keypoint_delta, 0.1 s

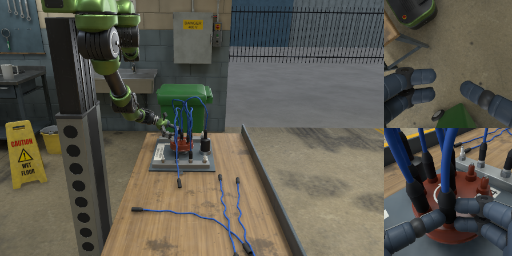R -86 646 1537, 71 39 -58, -64 2 -77, 8, tips 0 -11 127, 12 14 129, -12 13 129. L -504 292 2150, -8 95 -30, -79 12 60, 26, tips 0 22 130, 12 -21 131, -12 -21 130. Base. Camera 750, 0 36 93, 100 -1 0

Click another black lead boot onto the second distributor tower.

R502498497494501494504501506t500519485i500485492m500483492 L501499500500500500500501500t500500500i500500500m500500500 B500500500
